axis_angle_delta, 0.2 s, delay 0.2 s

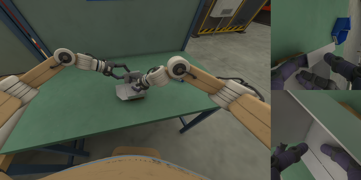R 486 47 64, 44 54 -72, -52 -50 -69, 19, tips 0 -21 146, 0 15 146. L 540 84 109, 34 -77 -54, 21 -49 84, 21, tips 0 21 146, 0 -16 145. Base. Head 3 50. Camera 102 6 477, 64 3 -77, 5 -100 0

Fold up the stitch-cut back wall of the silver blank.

right position: -0.3 -0.2 -1.5; rotation: -0.35 0.00 0.94 0.3; gripper: 6.8; thumb: 0.0 -0.1 0.0; index: 0.0 4.9 0.0
left position: -1.0 -0.3 0.3; rotation: 0.01 0.31 -0.95 1.7; gripper: 1.4; index: 0.0 0.6 -0.1
base: 0.0 0.0 0.0
